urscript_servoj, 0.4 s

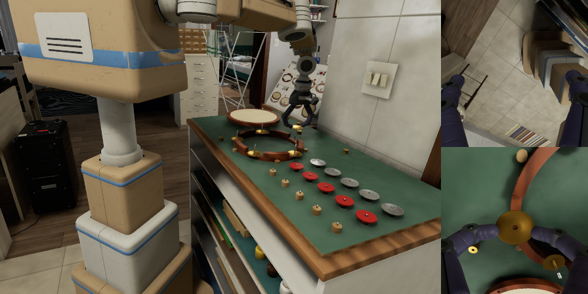R joints 85 34 -111 45 -69 13 -34, 472 -436 955, 0 0 -100, -74 67 0, 36, tips 0 -26 130, 0 27 130. L joints -10 146 23 126 -52 44 -111, 293 341 1244, 0 0 -100, 0 -100 0, 126, tips 0 75 146, 0 -74 147. Torso joints 643. Base. Camera -533 -633 1290, 81 42 -40, 47 -88 3
servoj([1.4776, 0.6018, -1.9344, 0.7884, -1.2068, 0.2313, -0.5864]) # right
rq_move(181) # right
set_thumb([0.000, -0.026, 0.130]) # right
set_index([0.000, 0.027, 0.130]) # right
servoj([-0.1680, 2.5557, 0.3986, 2.1979, -0.9133, 0.7702, -1.9369]) # left
rq_move(0) # left
set_thumb([0.000, 0.075, 0.146]) # left
set_index([0.000, -0.074, 0.147]) # left
set_torso([0.643])
set_base([0.000, 0.000, 0.0000])

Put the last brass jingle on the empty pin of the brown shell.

servoj([1.4374, 0.5764, -1.9457, 0.7363, -1.1708, 0.2460, -0.5978]) # right
rq_move(211) # right
set_thumb([0.000, -0.024, 0.128]) # right
set_index([0.000, 0.022, 0.129]) # right
